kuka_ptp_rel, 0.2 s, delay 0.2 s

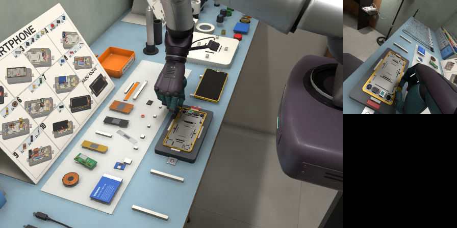R joints 5 78 -41 87 -108 -81 14, 417 -147 34, -11 1 -99, 1 100 1, 4, tips 18 33 106, 18 59 108, 7 45 64, -10 42 58, -21 41 52. Torso joints 856. Camera 189 556 674, 25 -71 -66, -94 -34 1

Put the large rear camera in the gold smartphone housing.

PTP_REL {A1 0.34, A2 0.74, A3 0.25, A4 -0.55, A5 0.25, A6 0.27, A7 -0.16}
GRIP(0.1)
